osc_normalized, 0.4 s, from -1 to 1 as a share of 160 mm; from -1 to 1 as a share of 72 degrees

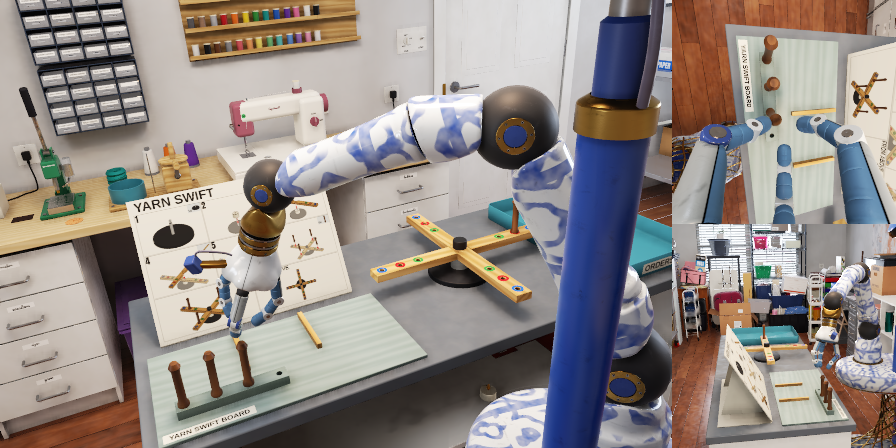R 317 489 155, 17 30 -94, 94 -33 6, 34, tips 0 -25 146, 21 13 146, -22 13 146. Base. Camera -421 426 641, 90 -13 -42, -18 -98 -8

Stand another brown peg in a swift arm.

[-0.013, 0.031, -0.324, 0.000, 0.003, 0.007, 0.53, 0.000, 0.000, 0.000, 0.000, 0.000, 0.000, 0.000, 0.000, 0.000, 0.000, 0.000, 0.000]
